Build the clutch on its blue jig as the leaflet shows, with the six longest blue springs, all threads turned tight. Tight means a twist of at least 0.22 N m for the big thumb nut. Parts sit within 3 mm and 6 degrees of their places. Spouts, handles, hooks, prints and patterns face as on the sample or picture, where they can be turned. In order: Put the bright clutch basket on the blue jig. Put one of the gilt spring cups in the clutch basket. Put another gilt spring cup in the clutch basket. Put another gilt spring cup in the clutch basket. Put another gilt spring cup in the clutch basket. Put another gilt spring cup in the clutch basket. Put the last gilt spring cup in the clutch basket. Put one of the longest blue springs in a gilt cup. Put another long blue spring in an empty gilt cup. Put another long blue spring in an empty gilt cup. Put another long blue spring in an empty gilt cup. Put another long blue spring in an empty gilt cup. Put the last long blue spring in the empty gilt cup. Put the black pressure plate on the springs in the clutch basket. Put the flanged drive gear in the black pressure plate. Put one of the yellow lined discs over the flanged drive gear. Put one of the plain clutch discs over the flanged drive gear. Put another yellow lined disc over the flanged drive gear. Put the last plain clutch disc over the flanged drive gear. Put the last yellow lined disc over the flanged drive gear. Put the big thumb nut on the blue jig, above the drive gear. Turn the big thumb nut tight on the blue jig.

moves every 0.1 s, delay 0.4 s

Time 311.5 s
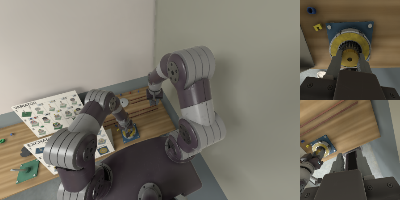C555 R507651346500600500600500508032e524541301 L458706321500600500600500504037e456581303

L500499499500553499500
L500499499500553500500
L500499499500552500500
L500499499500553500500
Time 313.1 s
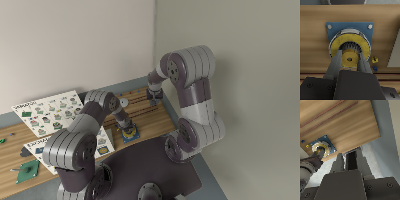C555 R507650346500600500600500508032e524541301 L458706321500600501401500484037e455581303

hold
hold
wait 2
L500500499500499500500
L500500499499494500500
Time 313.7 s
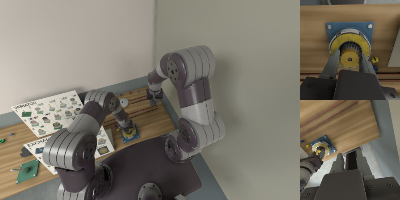C555 R507650346500600500600500508032e524541301 L458706321500600501401500484047e455581303

L500499499499476500500
L499499499500457500500
L499499498500449500500
L500499499500447500500
L500499500500447500500
L500500499500448501500
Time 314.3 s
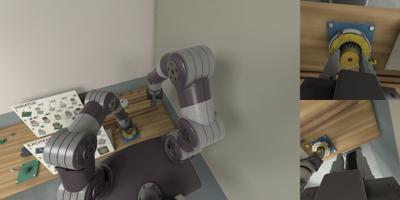C555 R507650346500600500600500508032e524541301 L458706321500600500405500468047e455581303

L500500498500447501500
L500499499500447500500
Re500499500 L500499499500447500500e499500498
L500499499500448500500
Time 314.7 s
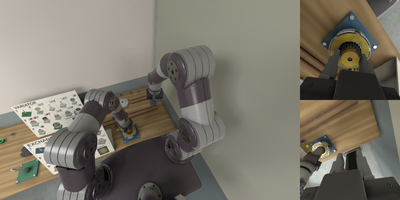C555 R507650346500600500600500508032e524541301 L458706322501600500467500406047e455581304

L500499499500448500500
L500500499500447500500
L500500500500447500500
L500499499500447500500
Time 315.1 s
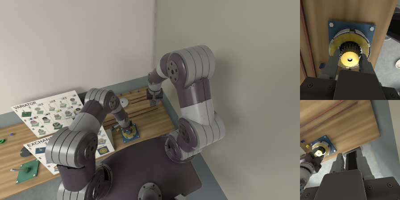C555 R507650346500600500600500508032e524541301 L458706321500600500545500411047e455581304

Re500499500 L500499499500447500500e500500498
L500499498500447500500
L500499498500447500500
L500499499500447500500
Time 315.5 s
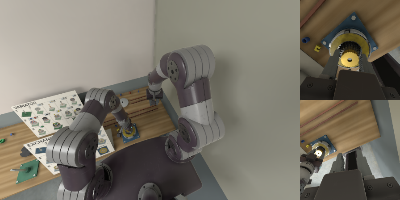C555 R507650346500600500600500508032e524541301 L458706321500600501596500471047e456581305

L500499500500447500500
Re500499500 L500500499500447500500e500501498
L500500499500447500500
L500499499500447500500
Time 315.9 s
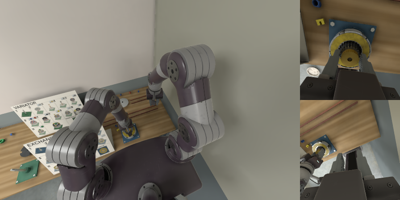C555 R507650346500600500600500508032e524541302 L458706321500600501587499550047e456581305

L499499499500447500500
L499499499500447500500
Re500499500 L500499499500448500500e500501498
L500499499500447501500
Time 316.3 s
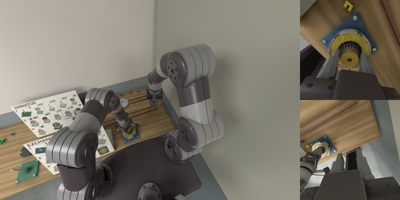C555 R507650346500600500600500508032e524540301 L458706321500600500533500594047e456581305

L500499499500447501500
L500500498500451500500
L500500499500470500500
L500499499
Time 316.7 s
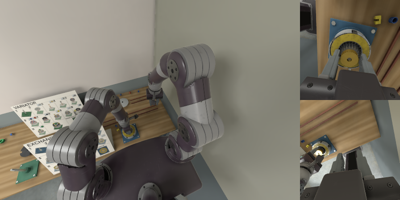C555 R507650346500600500600500508032e524540302 L458706321500600500454500589047e455581305

hold
L500499499501500500478
hold
hold
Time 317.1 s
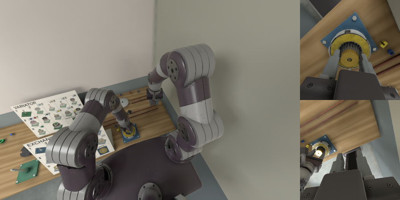C555 R507650346500600500600500508032e524540302 L458706321500600500409500542047e456581305

hold
L500499499500504500500
L500499499500523500500
L500499499500543500500
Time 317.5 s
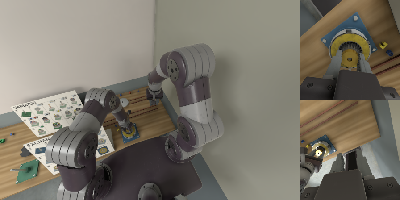C555 R507650346500600500600500508032e524540302 L458706321500600500409500541037e456581304

L500499499500552500500
L500499499500552500500
L500499499500553500500
L500499499500554500500
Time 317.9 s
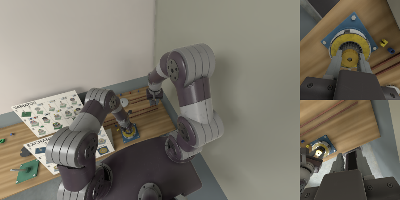C555 R507650346500600500600500508032e524540302 L458706321500600500421500562037e456581305

Re500499500 L500499499500553500500e499501498
L500499499500553500500
L500499499500552500500
L500499499500553500500
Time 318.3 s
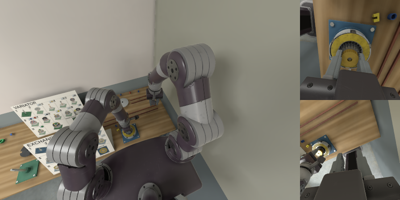C555 R507650346500600500600500508032e524540302 L458706321500600500481499598037e456581305

L500499499500553500500
Re500499500 L500499499500554500500e499501499
L500499499500553500500
L500499499500552500500
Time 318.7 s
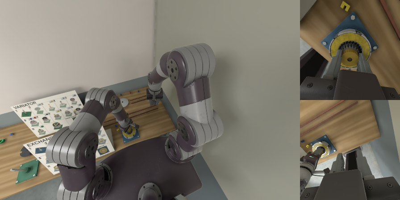C555 R507650346500600500600500508032e524540302 L458706321500600501558500582037e456581305

L500499499500553500500
L500499499500553500500
Re500499500 L500499499500554500500e499501497
L500499499500554500500
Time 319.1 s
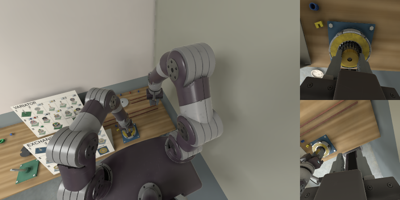C555 R507650346500600500600500508032e524540302 L458706321500600501599500514037e456581305

L500499499500553500500
L500499499500553500500
L500499499500553500500
L500499499500553500500
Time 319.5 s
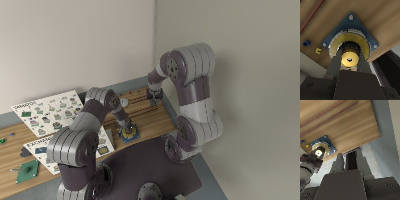C555 R507650346500600500600500508032e524540302 L458706321500600501578500437037e456581305

L500499499500554500500
L500499499500553500500
L500499499500553500500
L500499499500553500500
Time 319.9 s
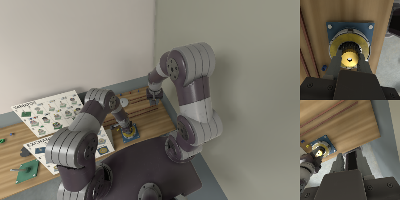C555 R507650346500600500600500508032e524540302 L458706321500600501509501400037e456581304

L500499499500553500500
L500499499500550500500
L500499499500531500500
L500499499500510500500
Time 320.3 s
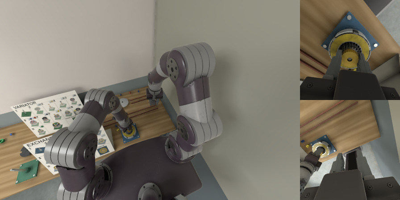C555 R507650346500600500600500508032e524540302 L458706321500600500433501426037e455581304

hold
hold
L500499499500500500510
hold
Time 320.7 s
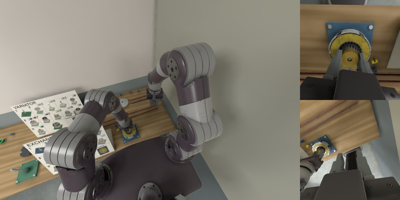C555 R507650346500600500600500508032e524540302 L458706321500600500401500483037e455581304

hold
hold
L500500499500496500500
L500500499500478500500
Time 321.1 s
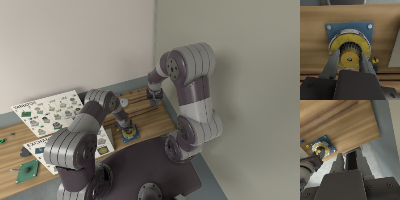C555 R507650346500600500600500508032e524540302 L458706321500600500401500485047e455581304

L500499499500458500500
L499499499500448500500
L499499498500446501500
L500499498500447501500
L500499499500447500500
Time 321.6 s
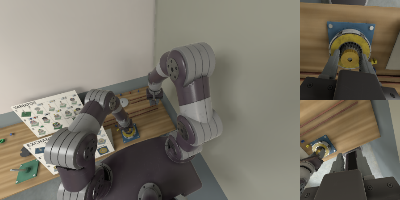C555 R507650346500600500600500508032e524540302 L458706321500600500404500471047e455581304

L500500499500447500500
L500500499500447500500
L500499499500447500500
L500499499500446500500
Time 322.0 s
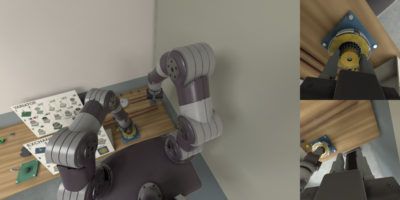C555 R507650346500600500600500508032e524540302 L458706321500600500455500411047e456581304

L500499499500447500500
L500499499500447500500
L500500499500447500500e500500500
L500500499500447500500
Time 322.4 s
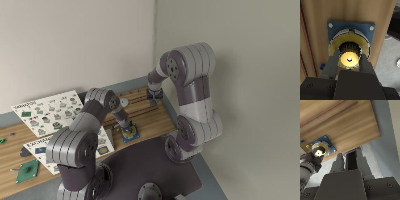C555 R507650346500600500600500508032e524540302 L458706321500600500534500406047e456581305

L500499499500447500500
Re500499500 L500499499500447500500e500500500
L500499499500447500500
L500499499500447500500
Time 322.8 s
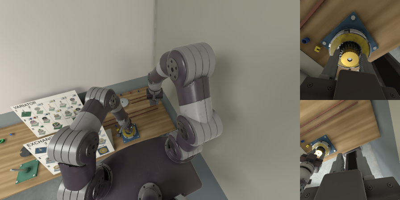C555 R507650346500600500600500508032e524540302 L458706321500600501592500461047e456580305

L500499499500447500500
Re500499500 L500499499500447500500e500501499
L500500499500448500500
L500499499500447500500
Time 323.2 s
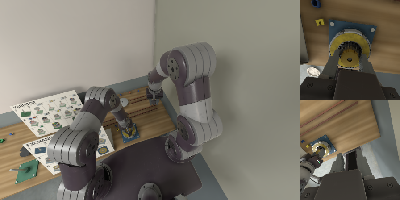C555 R507649346500600500600500508032e524539302 L458705321500600501592499540047e456580306

Re500499501 L499499499500447500500e500500499
L499500499500447500500
L500499499500447500500
Re500499500 L500499499500448501500e501500500
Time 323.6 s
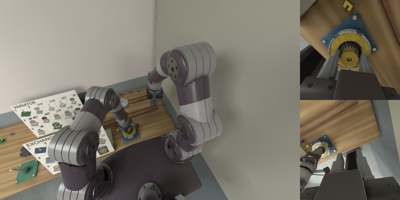C555 R507649346500600500600500508032e524539302 L458705321500600500534500594047e456580306

L500500499500448501500
L500499499500450500500
L500499499500469500500
L500499499501490500500
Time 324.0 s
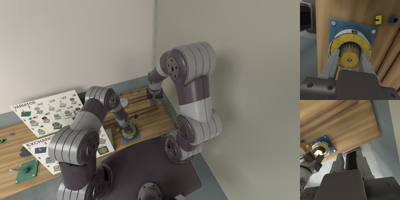C555 R507649346500600500600500508032e524539302 L458705321500600500454500589047e456580306

hold
L500499499500500500477
hold
hold
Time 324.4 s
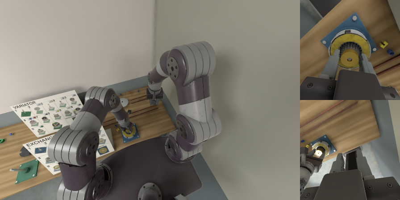C555 R507649346500600500600500508032e524539302 L458705321500600500409500542047e456580306

hold
L500499499500504500500
L500500499500523500500
L500500499500543500500
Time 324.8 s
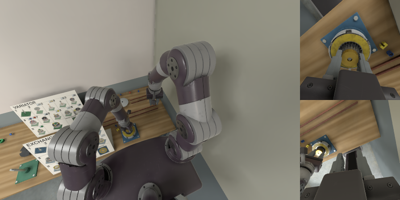C555 R507649346500600500600500508032e524539302 L458705321500600500409500541038e456580306

L500500499500552500500
L500500499500553500500
L500500499500553500500
Re500499500 L500500499500553500500e499501499
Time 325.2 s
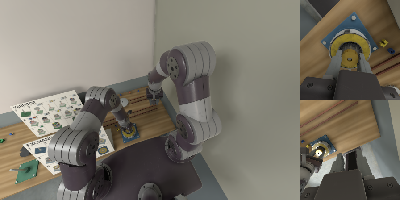C555 R507649346500600500600500508032e524539302 L458705321500600500416500554038e456580306

L500500499500553500500
L500500499500553500500
Re500499500 L500500499500553499500e499500500
L500500499500553499500
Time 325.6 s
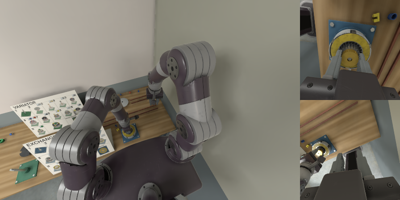C555 R507649346500600500600500508032e524539302 L458705321500600500491500600038e456580306

L500500499500553500500
L500500499500553500500
L500500499500554500500
L500500499500554500500
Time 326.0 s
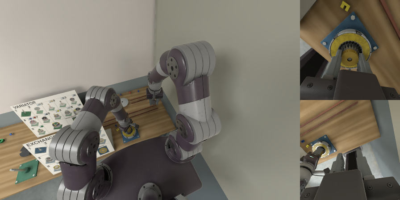C555 R507649346500600500600500508032e524539302 L458706321500600500558500582038e456580306

L500500499500553500500
Re500499500 L500500499500552500500e499501497
L500500499500553499500
L500500499500554499500
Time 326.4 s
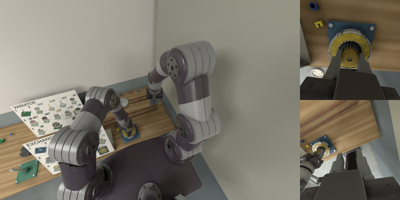C555 R507649346500600500600500508032e524539302 L458706321500600500599500514038e456580306

L500500499500554500500
L500500499500554500500
L500500499500553500500
L500500499500552500500
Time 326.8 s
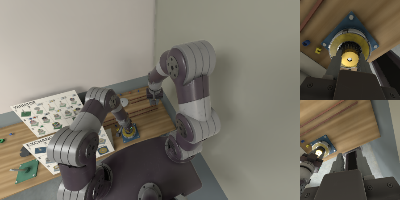C555 R507649346500600500600500508032e524539302 L458706321500600500578500438038e456580305

L500500499500553500500
Re500499500 L500500499500554500500e499501497
L500500499500554500500
L500500499500553500500
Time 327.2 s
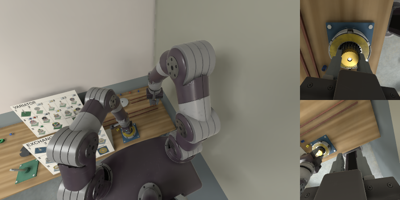C555 R507649346500600500600500508032e524539302 L458706321500600500498500400038e456580305

L500500499500552500500
L500500499500549500500
Re500499500 L500500499500531500500e499501498
hold
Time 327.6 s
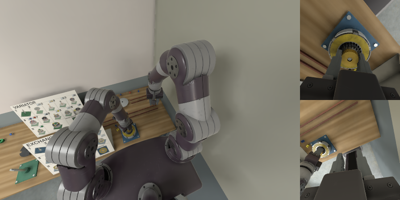C555 R507649346500600500600500508032e524539303 L458706321500600500432500426038e456581304

hold
L500500499500500500500
L500500499500500500510
L500500499500500500509
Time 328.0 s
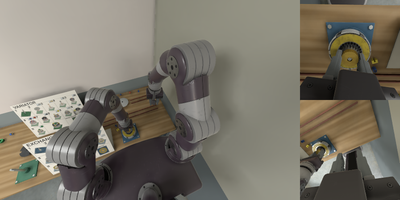C555 R507649346500600500600500508032e524539302 L458706321500600500401500484038e456581304

L500499499
hold
hold
L500499499500497500500
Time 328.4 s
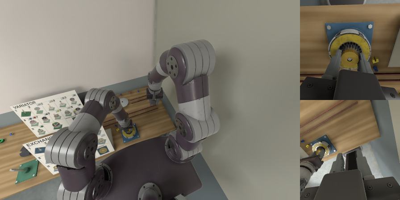C555 R507649346500600500600500508032e524539303 L458706321500600500401500485048e456581304

L500500499500492500500
L500500499500475500500
L499499499500457500500
L499499499500449500500
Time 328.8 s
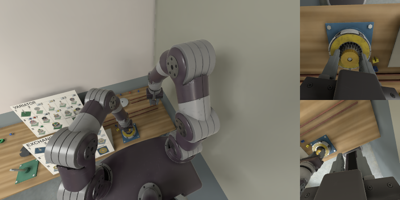C555 R507649346500600500600500508032e524539303 L458706321500600500401500485047e456581304

L500499499500447500500
L500499499500447500500
L500500499500447500500
L500500499500447500500
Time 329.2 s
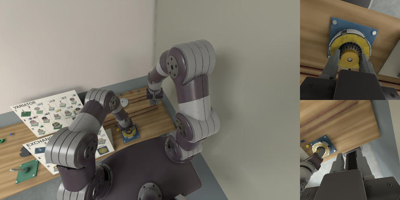C555 R507649346500600500600500508032e524539303 L458706321500600500414500450047e456581304

L500499499500448500500
L500499499500448500500
L500499499500447501500
L500499499500448501500
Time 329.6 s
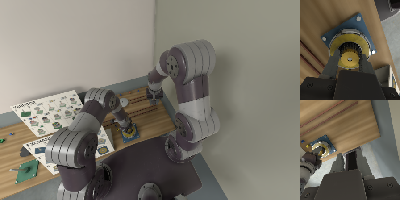C555 R507649346500600500600500508032e524539303 L458706321501600500478500402047e455581305

L500499499500448500500
L500500498500447500500
L500500498500447500500
L500499499500448500500
